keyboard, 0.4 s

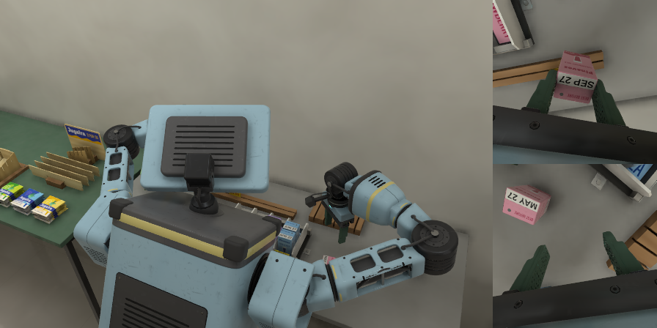R 226 966 918, 0 100 0, -35 0 94, 72. L -145 943 1222, 0 100 0, -64 0 77, 46. Base. Camera 1104, -3 61 80, 100 5 0

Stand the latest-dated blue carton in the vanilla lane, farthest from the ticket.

R> d84 r1 s16 e37 L> d59 r28 s83 q20 x3
